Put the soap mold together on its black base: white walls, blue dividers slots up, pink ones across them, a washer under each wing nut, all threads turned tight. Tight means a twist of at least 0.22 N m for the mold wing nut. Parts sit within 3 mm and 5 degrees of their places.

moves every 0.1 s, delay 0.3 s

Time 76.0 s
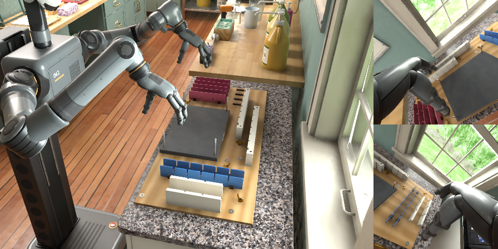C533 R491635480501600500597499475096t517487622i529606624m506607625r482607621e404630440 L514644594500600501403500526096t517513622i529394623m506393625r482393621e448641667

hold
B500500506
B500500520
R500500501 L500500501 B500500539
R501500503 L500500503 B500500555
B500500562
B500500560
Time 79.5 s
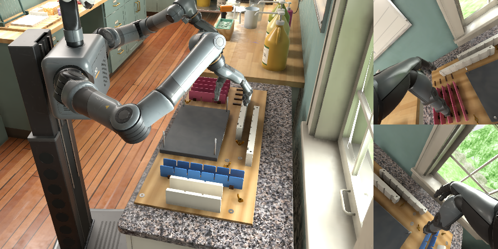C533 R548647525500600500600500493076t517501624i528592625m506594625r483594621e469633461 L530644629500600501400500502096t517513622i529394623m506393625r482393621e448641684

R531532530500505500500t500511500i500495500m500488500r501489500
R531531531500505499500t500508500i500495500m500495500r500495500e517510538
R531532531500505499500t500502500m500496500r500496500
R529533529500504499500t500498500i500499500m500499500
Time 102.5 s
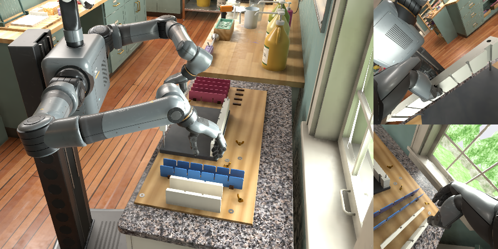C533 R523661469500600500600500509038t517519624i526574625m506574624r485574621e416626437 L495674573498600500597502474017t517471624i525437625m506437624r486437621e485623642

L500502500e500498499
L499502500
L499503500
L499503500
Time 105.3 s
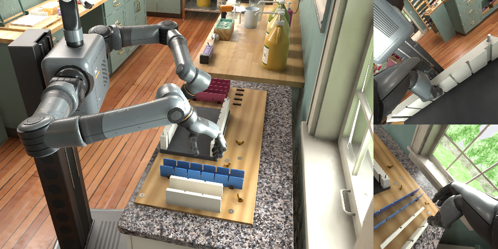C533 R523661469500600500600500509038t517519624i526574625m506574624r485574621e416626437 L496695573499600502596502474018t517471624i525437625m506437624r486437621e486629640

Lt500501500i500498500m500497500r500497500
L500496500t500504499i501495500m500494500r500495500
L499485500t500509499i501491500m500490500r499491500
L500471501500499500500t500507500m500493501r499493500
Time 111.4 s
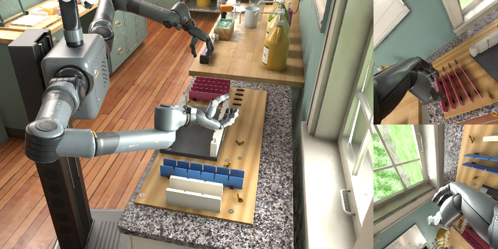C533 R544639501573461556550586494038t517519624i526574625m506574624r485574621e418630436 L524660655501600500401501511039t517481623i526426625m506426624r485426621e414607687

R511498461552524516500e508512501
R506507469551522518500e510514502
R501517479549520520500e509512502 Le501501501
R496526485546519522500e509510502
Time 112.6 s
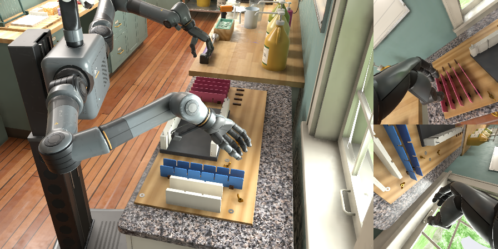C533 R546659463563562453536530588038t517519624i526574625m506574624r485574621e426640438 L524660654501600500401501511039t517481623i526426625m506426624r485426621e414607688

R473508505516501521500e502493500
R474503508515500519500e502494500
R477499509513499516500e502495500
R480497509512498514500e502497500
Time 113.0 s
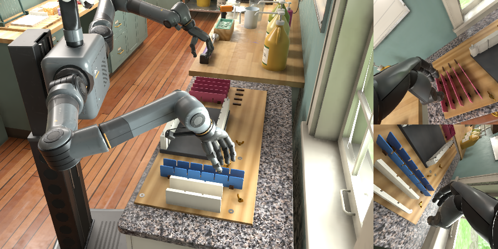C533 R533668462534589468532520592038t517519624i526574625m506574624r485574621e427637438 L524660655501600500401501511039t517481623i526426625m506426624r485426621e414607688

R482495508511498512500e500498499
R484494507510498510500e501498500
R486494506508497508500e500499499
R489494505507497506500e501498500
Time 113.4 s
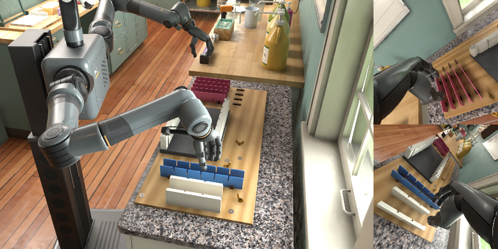C533 R522668467512598487527509596038t517519624i526574625m506574624r485574621e427635438 L524660655501600500401501511039t517481623i526426625m506426624r485426621e414608688

R492495504505498504500
R496497503503499503500
R498499501
R499500500
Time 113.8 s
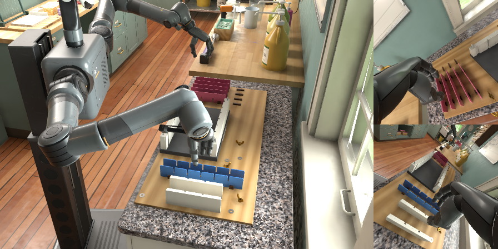C533 R517666469502600499522501597038t517519624i526574625m506574624r485574621e428634438 L524660654501600500401501511039t517481623i526426625m506426624r485426621e414607688

hold
hold
hold
Rt500497501i500504501m500502501r500499500
Rt500487502i501515502m500510502r501488495
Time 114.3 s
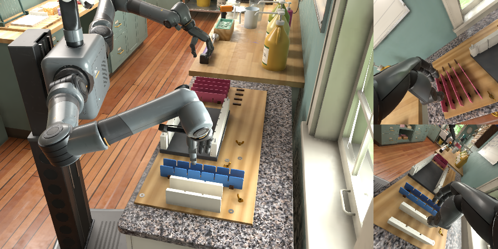C533 R516665470500600500522500598038t517519624i526574625m506574624r485574621e428634438 L524660654501600500401501511039t517481623i526426625m506426624r485426621e414607688

Rt500477501i502522501m500522502r502474479
Rt500474497i503526497m500528499r502470460
Rt501481496m500523498r501479458
Rr500492472
hold
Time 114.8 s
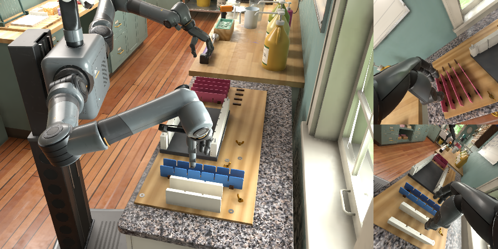C533 R516665470500600500522500598073t516501625i528593627m506589627r487553607e428634438 L524660654501600500401501511039t517481623i526426625m506426624r485426621e414607688

Rr500500494
Rr500501495
R500501500t499506502i500496502m500498500
R501512504503501500500t500513502i499488502m500493500
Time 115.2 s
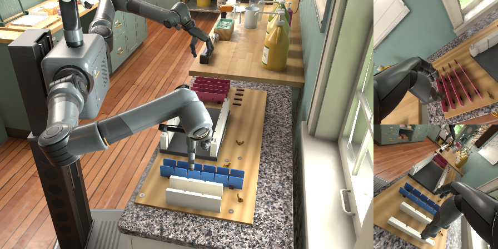C533 R516665470500600500522500598096t517488622i529606623m506607625r487539571e428634438 L524660655501600500401501511039t517481623i526426625m506426624r485426621e414607688

R502526508505501499500t500517501i498484501m500488500
R502540508505500499500m500488500
R501548506504500499500t500509499i499491499m500488500e497520501
R500543504503500499500t500510500i499490500m500488500e497516501
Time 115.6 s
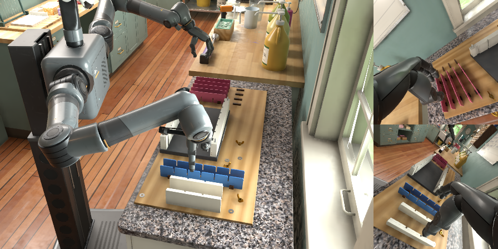C533 R516669471500600503523497597087t517496624i528597625m506603625r487540567e428635438 L524660655501600500401501511039t517481623i526426625m506426624r485426621e414607688

R500531501t500514500i499488500m500488500e498511501
R500517500t500514500i499488500m500488500
Rt500510500i499489500m500488500
Rt500502500i500495500m500489500
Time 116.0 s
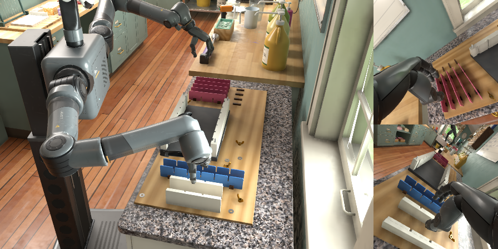C533 R517687474501600508522492597058t517511623i527583625m506587625r487540566e426643438 L524660654501600500401501511039t517481623i526426625m506426624r485426621e414607688

Rt500501500i500496500m500495500
Rt500502500m500496500
Rt500503499i500497499m500498499
Rt499500500i500499500m500499500
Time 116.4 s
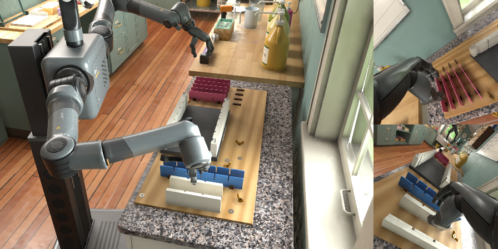C533 R517690474502600508522492597034t517521623i526572625m506572625r487540566e426645438 L524660655501600500401501511039t517481623i526426625m506426624r485426621e414607688

Rt500502500i500499500m500498500
Rt500508499i500496500m500496499r500500498
Rt500501500i500501500m500500501r500500501
Rm500501500r500500501
hold
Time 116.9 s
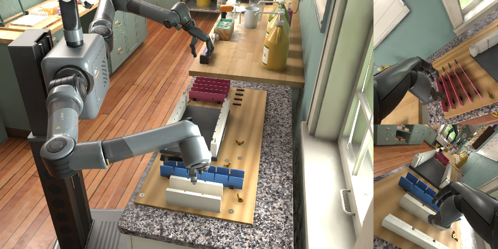C533 R517689474502600508522492597029t517524623i526569624m506569624r487540566e426645438 L524660655501600500401501511039t517481623i526426625m506426624r485426621e414607688

Rm500501500
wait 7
R500501500
hold
R500500500
hold
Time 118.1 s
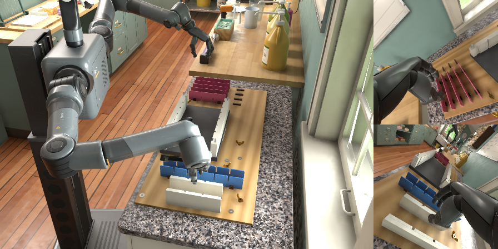C533 R517689474502600508522492597029t517524623i526570624m506570625r487541567e426645438 L524660655501600500401501511039t517481623i526426625m506426624r485426621e414607688

hold
R500504501499500500500
R500511501
R500516501
R500519500
R500516500
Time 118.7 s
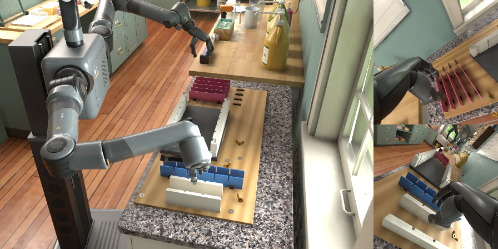C533 R517690474502600508522492597029t517524623i526570624m506570625r487541567e426645438 L524660655501600500401501511039t517481623i526426625m506426624r485426621e414607688

R500512501499499500500
R500506500
hold
hold
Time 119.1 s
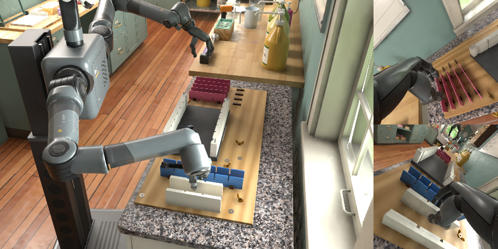C533 R517697474502600508522492597029t517524623i526570624m506570625r487541567e426648439 L524660654501600500401501511039t517481623i526426625m506426624r485426621e414607688

Rt500501500i500499500m500498500
Rt500504500i500496500m500495500
Rm500495500
Rt500504500i500496500m500495500
Rt500503500i500496500m500495500
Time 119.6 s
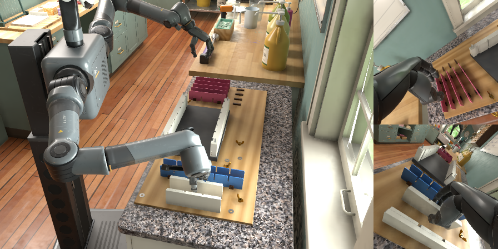C533 R517699474502600506521493597029t517524623i526570624m506570625r487541567e427649439 L524660655501600500401501511039t517481623i526426625m506426624r485426621e414607688

Rt500503500i500496500m500495500
Rt500503500i500495500m500494500
Rt500503500i500495500m500494500
Rt500503500i500495500m500494499
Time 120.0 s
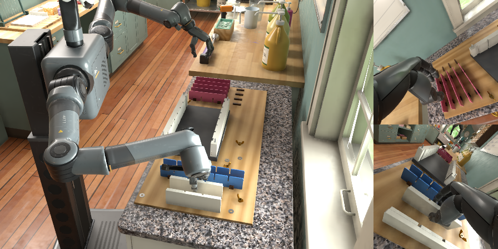C533 R517699474502600506521493597019t517529623i525565625m506563625r487541567e427649439 L524660655501600500401501511039t517481623i526426625m506426624r485426621e414607688

Rt500501500i500495500m500499499
Rt500499500i500495500
Ri500495500
Rt501511497i500495498m500494498r500500499
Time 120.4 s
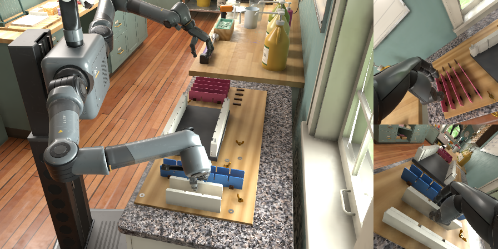C533 R517699474502600506521493597010t517531623i525559625m506557625r487541567e427649439 L524660655501600500401501511039t517481623i526426625m506426624r485426621e414607688

Rt503526491i499490495m500488495r500500497
R500500500t505536484i499485492m500484492
R500489500i499484492r500500497
R500474500i499483492m500483491r500500497
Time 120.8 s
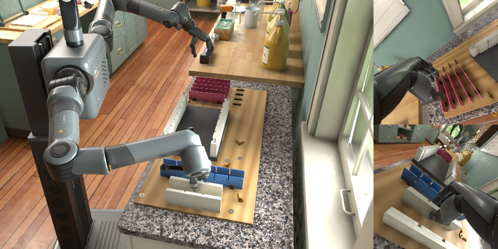C533 R517699474502600506521493597009t517530623i524556625m506556624r487541567e427649439 L524660655501600500401501511039t517481623i526426625m506426624r485426621e414607688

R500460500r500500497
R500452501t504533485r500500497e500479497
R500451504e502480498
R499455510r500500497e503483499
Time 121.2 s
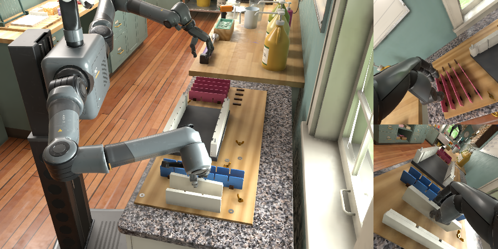C533 R517694474502600506521493597005t517534623i524556624m506556624r487541563e427647439 L524660654501600500401501511039t517481623i526426625m506426624r485426621e414607688

R498468524e501489499
R497484539501500500500e502497500
R497495548r500501498e505502501
R497498549e509503502
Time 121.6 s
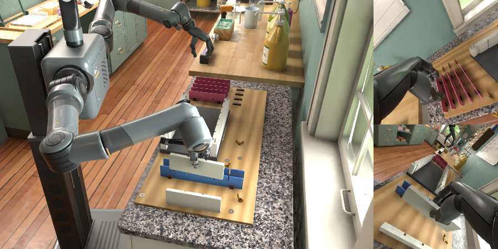C533 R517674476502600506521493597005t517534623i524556624m506555624r487541560e427639438 L524660654501600500401501511039t517481623i526426625m506426624r485426621e414607688

R496500550
R496499549r500502499
R496499550
R496500549501501500500
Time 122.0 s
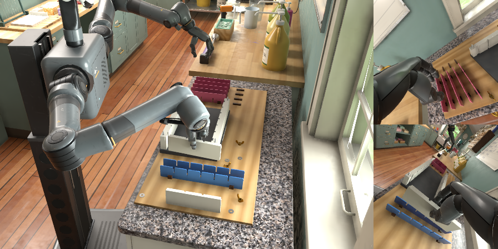C533 R515670494502600507521493597005t517534623i524556624m506555624r487541557e430638438 L524660655501600500401501511039t517481623i526426625m506426624r485426621e414607688

R496502548
R496506547
R496511535
R498516517
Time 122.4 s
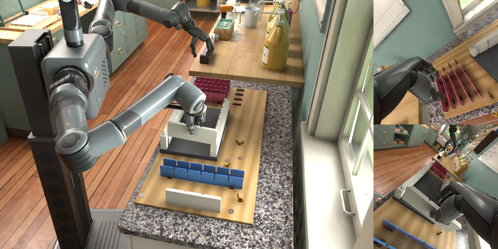C533 R513670515501600507522493597005t517534623i524556624m506555624r486543556e437642441 L524660654501600500401501511039t517481623i526426625m506426624r485426621e414607688

R499513505
hold
hold
hold
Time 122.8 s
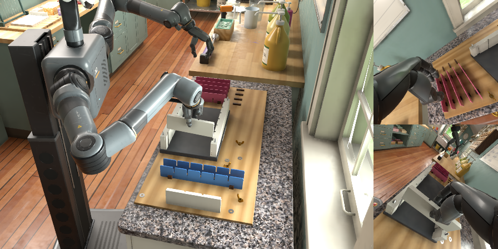C533 R512675530501600507522493597005t517534623i524556624m506555624r486543556e444647444 L524660655501600500401501511039t517481623i526426625m506426624r485426621e414607688

hold
R500500500
hold
hold
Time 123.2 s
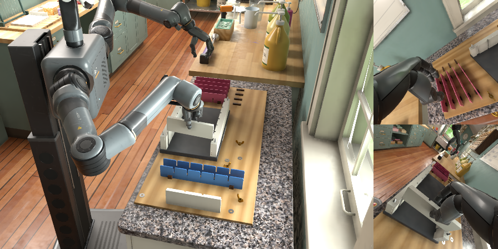C533 R512676530502600508522492597005t517534623i524556624m506555624r486543556e443647444 L524660654501600500401501511039t517481623i526426625m506426624r485426621e414607688

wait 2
R499502501499497499500
R498504502499494498500
R498503502499495498500
R499501501
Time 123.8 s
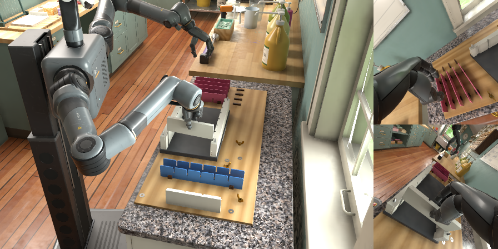C533 R512676530502600508522492597005t517534623i524556624m506555624r486543556e443648444 L524660654501600500401501511039t517481623i526426625m506426624r485426621e414607688

Rm500482490
hold
hold
hold
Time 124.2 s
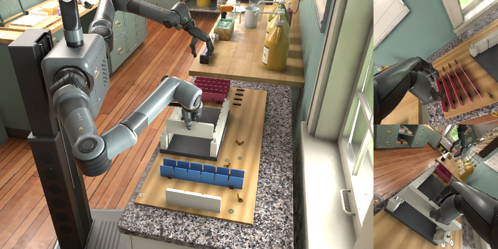C533 R511678531503600506516493598005t517534623i524556624m506555624r486543556e444648445 L524660655501600500401501511039t517481623i526426625m506426624r485426621e414607688

hold
R500500500
R500501500500501500500
hold
R500502500
R500503500
R500504500
R500504500
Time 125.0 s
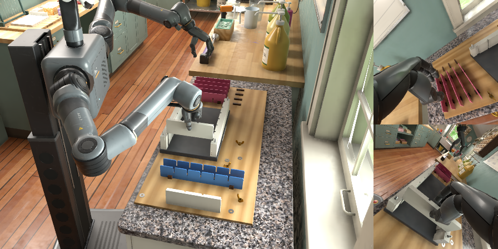C533 R511678531504600506517493598005t517534623i524556624m506555624r486543556e444648445 L524660655501600500401501511039t517481623i526426625m506426624r485426621e414607688

R500504500
R500503500
R500503500
R500503500
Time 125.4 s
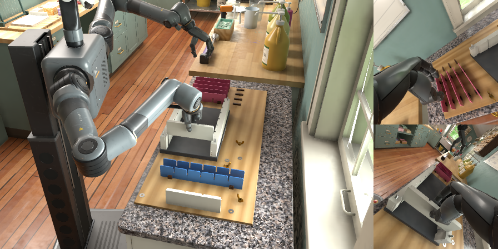C533 R511680531503600506517493598005t517534623i524556624m506555624r486543556e444649445 L524660655501600500401501511039t517481623i526426625m506426624r485426621e414607688

Re499498499
hold
hold
R499499500
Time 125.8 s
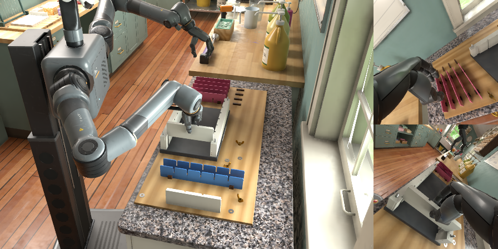C533 R511682531503600506517493598005t517534623i524556624m506555624r486543556e443650445 L524660655501600500401501511039t517481623i526426625m506426624r485426621e414607688

hold
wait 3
R499506500
R499512500
R499517500
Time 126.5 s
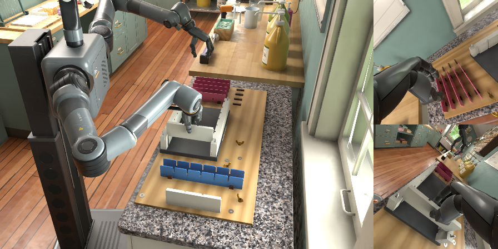C533 R511681531503600506517493598005t517534623i524556624m506555624r486543556e443649444 L524660655501600500401501511039t517481623i526426625m506426624r485426621e414607688

R500520500t504532485i499483493m500482489
R500520500
R499517500
R499513499
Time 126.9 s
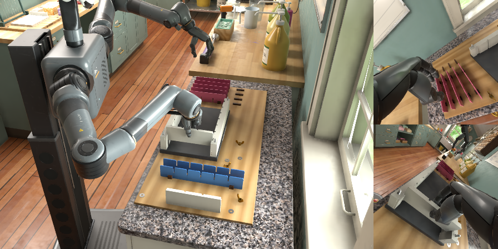C533 R511687531503600506517493598005t517534623i524556624m506555624r486543556e443651445 L524660655501600500401501511039t517481623i526426625m506426624r485426621e414607688

R499509500
hold
hold
hold
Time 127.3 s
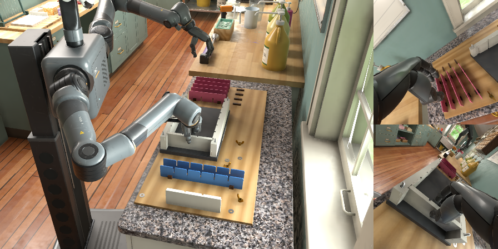C533 R511694531503600506517493598005t517534623i524556625m506555624r486543556e442654445 L524660655501600500401501511039t517481623i526426625m506426624r485426621e414607688

Rt503525490i499487495m500486492
Rt501509498i500496499m500495498
R500500499t500499500i500501500m500501500
Rt500499500i500501500m500501500
R500499499t500499500i500502500m500502500
R499497500t500498500i500502500m500502500
R500488500500499500500t500495500i501507500m500507500r500499502
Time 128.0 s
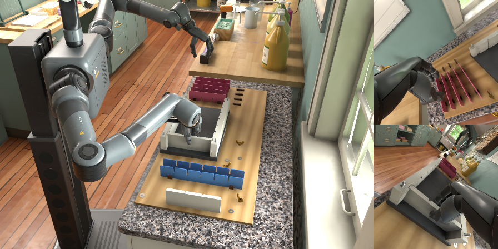C533 R511694531504600507517493598008t517532623i524557625m506556624r486543556e442654445 L524660655501600500401501511039t517481623i526426625m506426624r485426621e414607688

R500478500t500493500i501508500m500509500r500498506
R500467500500500500500t500496500m500507500r500497506
R500460500t500499500r500498507
R500457500r500499505
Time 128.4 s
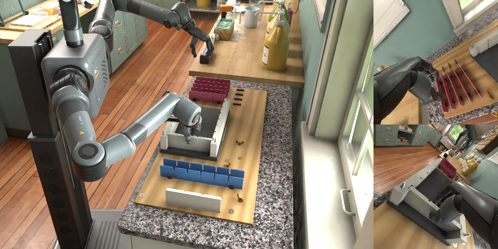C533 R511692531503600506517493598014t517530623i525561625m506560624r486543556e442653445 L524660654501600500401501511039t517481623i526426625m506426624r485426621e414607688

R500459500e508483500
R500467500r500500502
R500477500
R500489500
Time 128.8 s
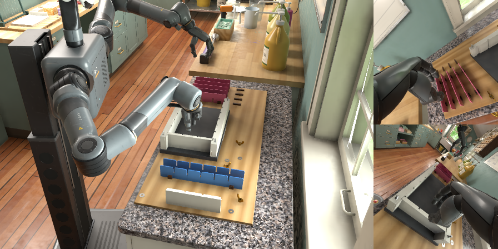C533 R511676531504600506517493598024t517526623i525567625m506567624r487540565e444648444 L524660655501600500401501511039t517481623i526426625m506426624r485426621e414607688

R501497500
hold
R500500500
hold
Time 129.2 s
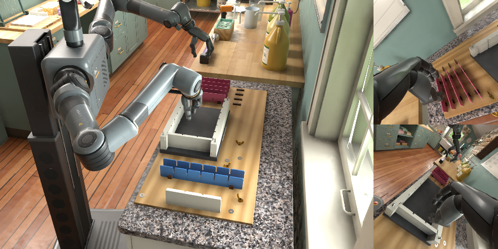C533 R511666531504600506517493598024t517526623i525567625m506567624r487540566e446643445 L524660655501600500401501511039t517481623i526426625m506426624r485426621e414607688

R500500500500501500500
R499501498499502502500
R499503497497505505500
R499504495496508507500
R498506493495511509500
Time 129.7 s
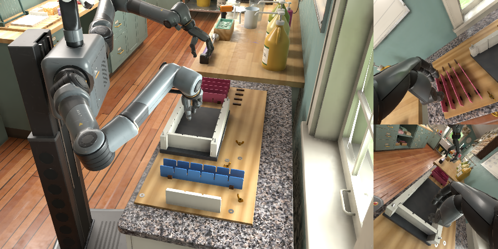C533 R511666531503600506517493598024t517526623i525567625m506567624r487540566e446643445 L524660655501600500401501511039t517481623i526426625m506426624r485426621e414607688

R497507492493514512500
R498507490492518513500
R499507488490521514500e503487500
R498508485489524515500e501485499
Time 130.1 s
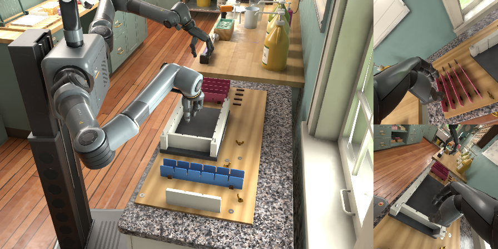C533 R510668529494600501528501596024t517526623i525567625m506567624r487540566e447642445 L524660655501600500401501511039t517481623i526426625m506426624r485426621e414607688

R499507483488528514500e500486499
R500507481487531514500e501486499
R501506479486534513500e502486500
R502505478486537511500e500486500
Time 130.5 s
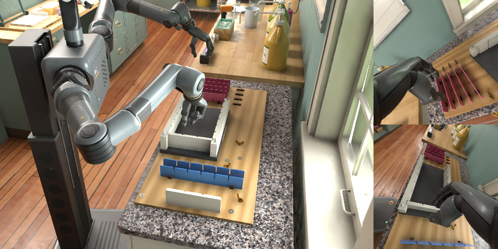C533 R509671523472596492553522582024t517526623i525567625m506567624r487540566e448637445 L524660655501600500401501511039t517481623i526426625m506426624r485426621e414607688

R504503475485540509500e499483500
R504503473484541507500e499485500
R505502471484543504500e498486500
R506500469484543501500e497485500
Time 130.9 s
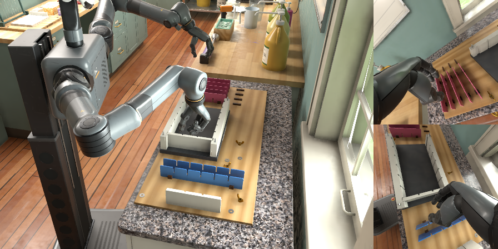C533 R509673514451587494578547541024t517526623i525567625m506567624r487540566e448631445 L524660655501600500401501511039t517481623i526426625m506426624r485426621e414607688

R506499466483544499500e497487500
R506497465483543497500e498487501
R506496465484541495500e496487500
R505495464484540493500e494488499
